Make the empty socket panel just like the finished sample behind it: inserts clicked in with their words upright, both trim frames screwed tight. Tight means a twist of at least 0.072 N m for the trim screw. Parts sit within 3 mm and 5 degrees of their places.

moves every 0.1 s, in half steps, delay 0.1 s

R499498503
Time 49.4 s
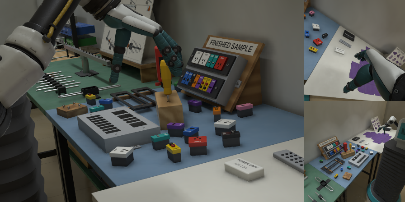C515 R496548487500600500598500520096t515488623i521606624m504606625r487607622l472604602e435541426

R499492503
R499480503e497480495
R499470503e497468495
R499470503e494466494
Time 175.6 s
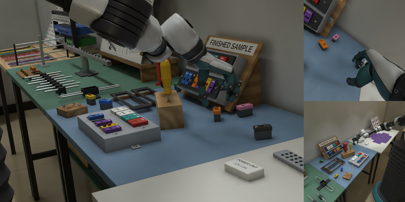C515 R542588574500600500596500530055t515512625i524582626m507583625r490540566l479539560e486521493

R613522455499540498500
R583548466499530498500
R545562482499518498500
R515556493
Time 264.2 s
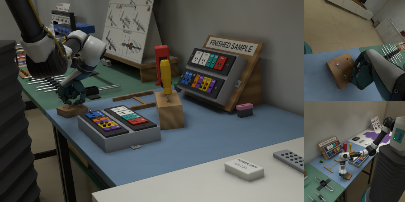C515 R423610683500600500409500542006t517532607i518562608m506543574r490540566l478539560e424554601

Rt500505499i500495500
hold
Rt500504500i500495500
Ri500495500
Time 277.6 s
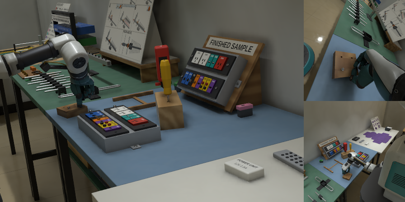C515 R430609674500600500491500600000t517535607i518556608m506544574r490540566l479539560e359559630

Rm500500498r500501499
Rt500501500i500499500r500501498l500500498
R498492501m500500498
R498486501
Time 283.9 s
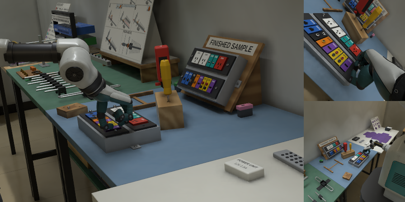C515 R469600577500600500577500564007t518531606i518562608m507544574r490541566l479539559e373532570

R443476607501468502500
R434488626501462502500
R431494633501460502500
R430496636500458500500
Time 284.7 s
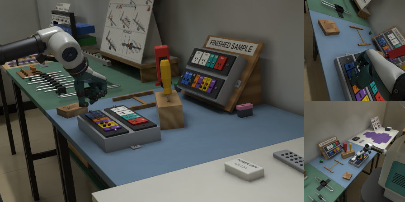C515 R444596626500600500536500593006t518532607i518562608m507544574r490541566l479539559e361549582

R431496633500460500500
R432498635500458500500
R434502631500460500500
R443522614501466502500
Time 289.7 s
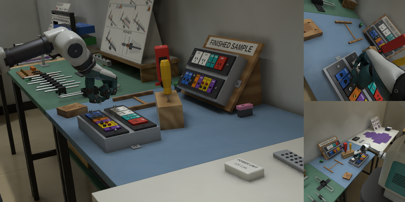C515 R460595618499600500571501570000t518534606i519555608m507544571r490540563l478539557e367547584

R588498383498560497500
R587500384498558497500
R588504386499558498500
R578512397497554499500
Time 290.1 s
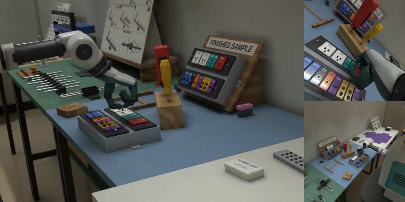C515 R478596594500600501593500536000t518534606i519555608m507544571r490540563l478539557e376541584

R558524423497542499500
R537530452497526499500
R515522479497514499500
R502506496
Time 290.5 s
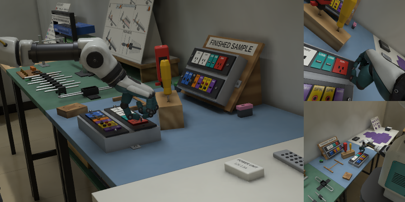C515 R488601582499600501599500514000t518534606i519555608m507544571r490540563l478539557e387536591

hold
hold
hold
hold
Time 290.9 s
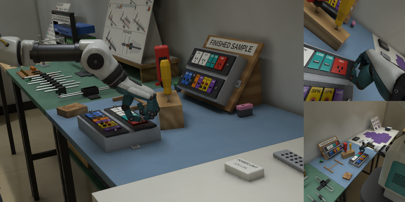C515 R488601582500600500599500514000t518534606i519555608m507544571r490540563l478539557e386537592

hold
R496496505
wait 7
R496494500
hold
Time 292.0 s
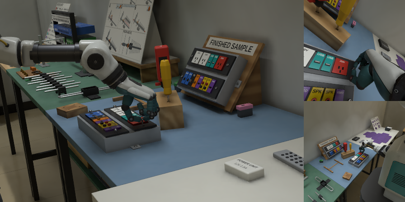C515 R488601582500600500599500514000t518534606i519555608m507544571r490540563l478539557e386537592

hold
hold
R500498500
R503500501
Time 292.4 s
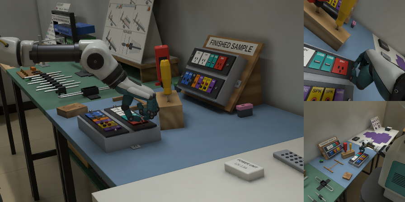C515 R488601582500600500599500514000t518534606i519555608m507544571r490540563l478539557e386537592

R503502501
R500504500
R498504501
R497502502
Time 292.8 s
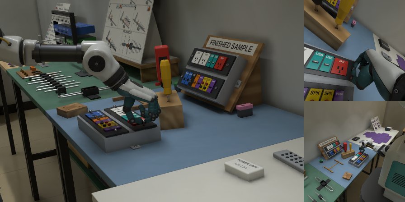C515 R488603582500600500599500514000t518534606i519555608m507544571r490540563l478539557e388536594

hold
hold
hold
R497500502
R497502502
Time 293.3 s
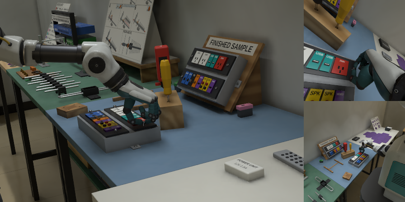C515 R488603582500600500599500514000t518534606i519555608m507544571r490540563l478539557e388536594

R497502502
R498498504
R498498504
hold
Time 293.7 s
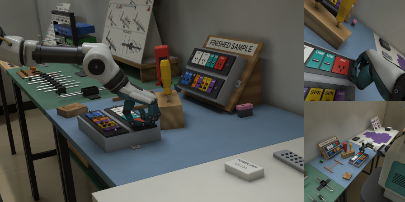C515 R488604582500600500599500514000t517534607i519554608m507544571r490540563l478539557e389536594

hold
Rt500501500i500499500
Rt500500501i500500501
Rt500498500i500502500
Rt500495500i499505500
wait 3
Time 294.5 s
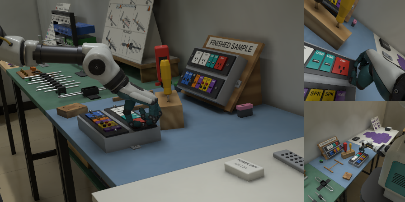C515 R488604582500600500599500514007t517529606i518559607m507544571r490540563l478539557e389536595

Ri500502500
R496492500
R496482500
R498466501i500501500
R498446501t500502500i499502501m500500501r500500501l500500501
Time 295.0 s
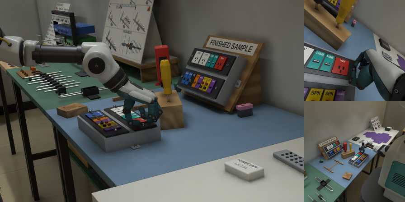C515 R488602582500600500599500514008t517529607i518560607m507544571r490540563l478539557e388536593

R497434499m500500502r500500502l500500502
R496432500t500502500
R497446502m500500502l501500501
R497470502r500500501
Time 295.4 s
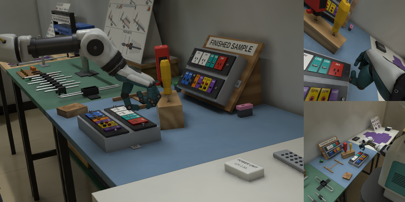C515 R488590582500600500599500514007t517531607i518562608m507544573r490540565l478539559e385536588

hold
hold
R498496501
hold
Rt501497504i499504506m499500504r500500501
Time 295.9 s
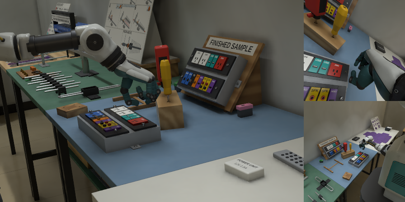C515 R488589582500600500599500514007t517531607i518562608m507544574r490540566l479539559e385536587

Rt501486514i497517515m499502520r500498512l500499504
Rt501469517i499532516m497523542r498511540l500501526
Rt499466511i502535508m497555544r497545553l497523546
Rt498473503i505523501m497552528r497561540l492559538
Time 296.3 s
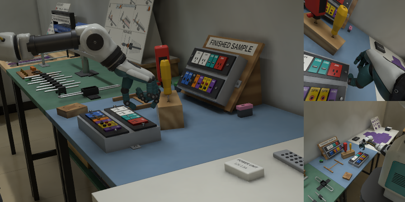C515 R488589582500600500599500514033t518516621i515582624m505547598r490539584l479537568e385536587

Rt497487499i505510498m501538507r499548514l493562514
Rt498494498m501517499r500525500l496539496
Rm501508499r500512498l500514494
Rl500504498
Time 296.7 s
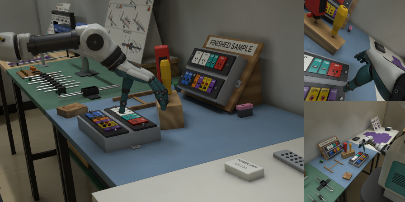C515 R488589582500600500599500514096t516489623i521602625m504605625r487602623l472602604e385536587

Rt500499500l500502499
hold
R497486502t500517502i500492500m500489500r500490500l500492504
R497468502i500491500m500488500r500488500
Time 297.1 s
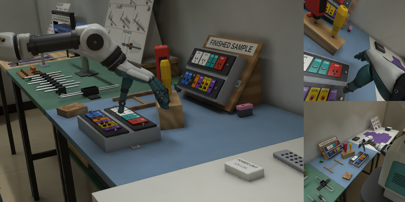C515 R488589582500600500599500514095t515492624i521600626m504604625r487604622l472602603e385536587

R498440501i500490499m500488500r500489499l501492504
R498410501t500503499i500498499m500495500r500491500l501495502
R498386504t500501500i500496500m500495500r500495500l501494502
R498374508t500504500i500498500m500499500r500496500
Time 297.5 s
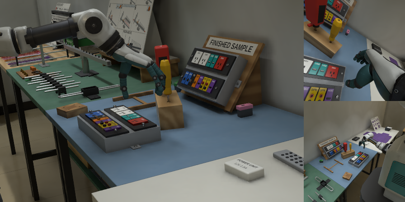C515 R488573582500600500599500514072t515505624i521591625m504592625r487590622l473592608e385532582

R505384527t500509500i500495500m500498500
R514404562500502500500t500502500i500499500r500499500
R524436598500504500500t500497500m500497500
R533466625500504500500m500498500
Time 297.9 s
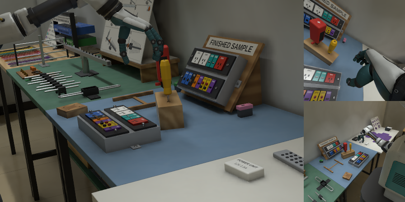C515 R491554593500600500599500513065t515508625i521588625m504590625r487589622l473591608e391530588

R537486639500506500500
R539496645500506500500
R535498640500506500500
R533496636500504500500
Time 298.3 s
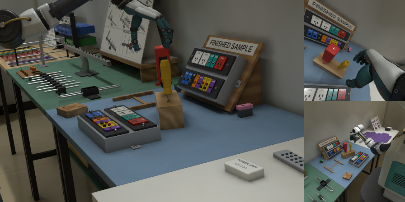C515 R499553621500600501600500509067t515506625i521588625m504589625r487589622l473591608e399529615

R528494616499504498500
R518494585
R509496550499502498500
R502496520
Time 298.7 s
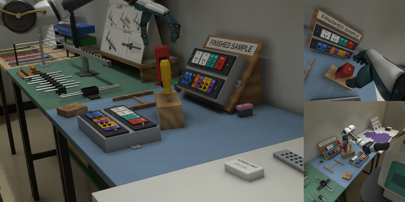C515 R504553639500600500600500507067t515506625i521588625m504589625r487589622l473591608e403524630

R499498505
hold
hold
R497514502
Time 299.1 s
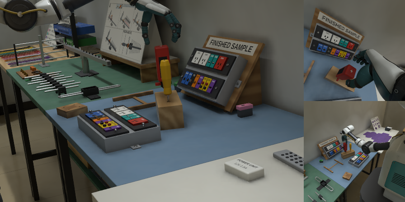C515 R505553640500600500600500506067t515506625i521588625m504589625r487589622l473591608e403523631

R496534500500502500500
R496552500
R497558499
R496554500500502500500
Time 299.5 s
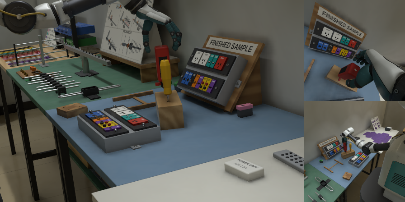C515 R505563640500600500600500505067t515506625i521588625m504589625r487589622l473591608e401526631

R496544500
R496524500
R496508500
hold
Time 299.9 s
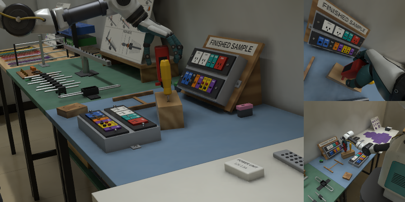C515 R504569640500600500600500505067t515506625i521588625m504589625r487589622l473591608e401527631

hold
Rt500505500i500494500m500494500r500494500l500493501
Rt500511500i500488500m500488500r500488500l500485501
Rt500511500i500488500m500488500r500488500l500486501
Rt500510500i500488500m500488500r500488500l500489500
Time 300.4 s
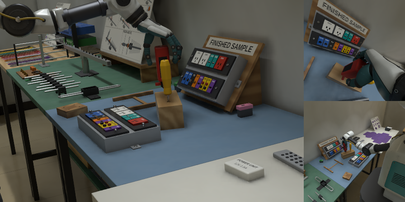C515 R504569640500600500600500505052t515513625i521579625m504580625r487580622l473579609e400527631

Rt500510500i500495500m500495500r500495500l500496500
Rt500505500i500499500m500499500r500494500l500497500
Rt500508498i500495499m500499499
Rt502522494i500487497m500493498
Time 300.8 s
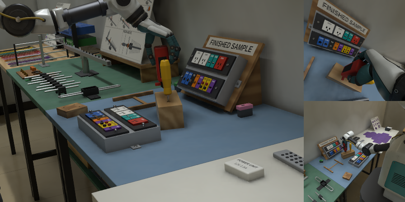C515 R504569640500600500600500505040t515520625i521574626m504574626r487571622l473572609e400527631

Rt503535487i500479494m500489496r501494498
hold
R497494502t503536486i499476493m501486496l500496500
R497486502
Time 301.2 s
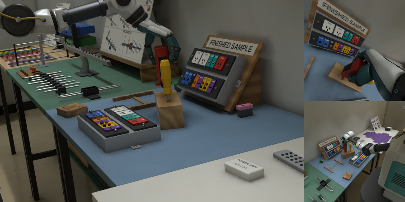C515 R504569640500600500600500505036t516522624i521573625m504573625r488570621l473571610e400527631

R497478502t502536487
R497462499r500496499
R497448499t501534488i500478494m500488497
R496436500t501532489i500480494m500489497
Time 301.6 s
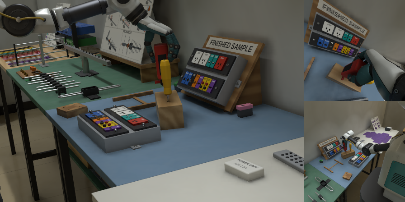C515 R504567640500600500600500505036t516522624i521572625m504572625r487569621l473568610e401527631

R497434502t501529490i499481495r501497500
R497436502t500527492i499482496m500490498
R496440500t500526493i499483496
R480460491500504500500i500483496r500496499
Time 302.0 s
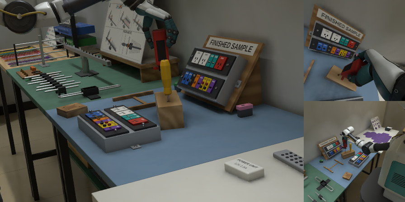C515 R504554640500600500600500505036t516521624i521572626m504572626r488569622l473568610e403524631

R462482479500510500500t500524493i500484496m501491497
R432496461500518500500t499523494i500486497m501492498r500497499
R408494448500522500500
R388494439500528500500t500525493i499485496m500492497
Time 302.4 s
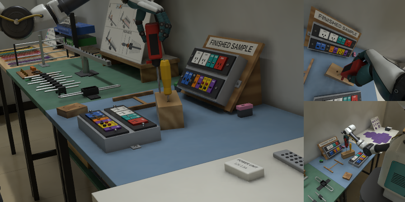C515 R498551636500600500600500498036t516520624i521572626m504572626r487569622l473568610e398530627

R382494429500532500500
R406496419501534502500
R441496407499534503500t501528492i500484496m500491497
R491496393499532503500t501530491i500483495r501497499
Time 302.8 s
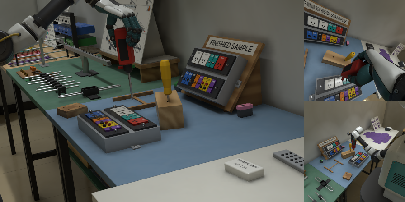C515 R476551622501600501597499477036t516520624i521571625m504572625r487569622l473568610e385544612

R532496383499532503500
R555498378499532503500
R557500381499532503500t501529491
R544508406500524500500
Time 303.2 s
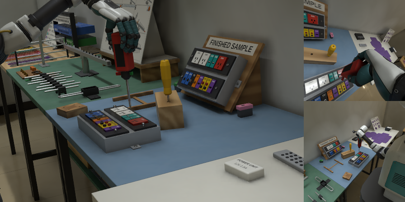C515 R482551595499600501588501453036t516520624i521571625m504572625r488569622l473568610e389536596

R526516438499516498500
R510516470499508498500
R503504489
hold
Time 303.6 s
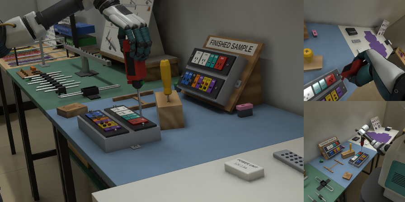C515 R487555584499600501583502445036t516520624i521571625m504572625r488569622l473568610e391533594

hold
hold
R497500502
R497506502
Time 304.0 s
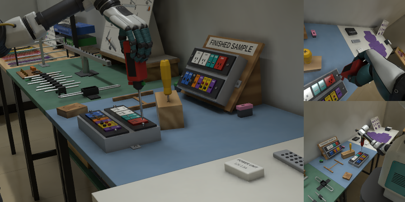C515 R488555584499600501583501445036t516520624i521571625m504572625r488569622l473568610e391533594

R497510502
R498508501
R498506501
R497506502
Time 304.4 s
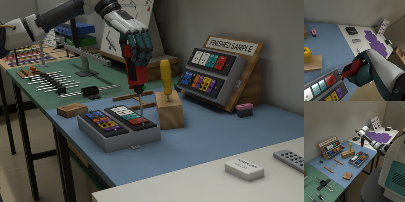C515 R488558584499600501583501445036t516520624i521571625m504572625r488569621l473568610e390534594

R496512500
R496516500
R496518500
Rt501531490m501491497
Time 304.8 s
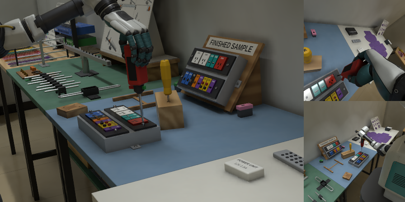C515 R488558584500600501583500445036t515520624i521571625m504571625r488568621l473568610e390534594

hold
Rt501533489i499482495m501490497
Rt502534489i499481495
hold
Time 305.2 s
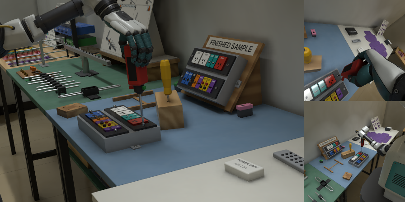C515 R488558583500600501583500445036t515520624i521571625m505572625r488569621l473568610e390534594

hold
hold
hold
hold
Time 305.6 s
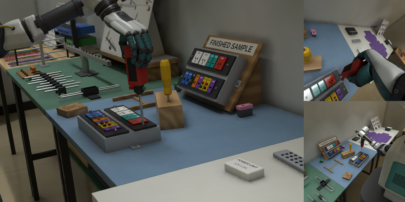C515 R488558583500600501583500445036t515520624i521571625m505572625r488569621l473568610e390534594

Rt502533490
hold
hold
hold
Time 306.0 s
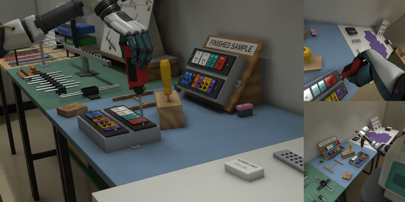C515 R488559583500600501583500445036t515520624i521571625m505572625r488569621l473568610e390534594

Rt502532490i499482495
hold
hold
hold
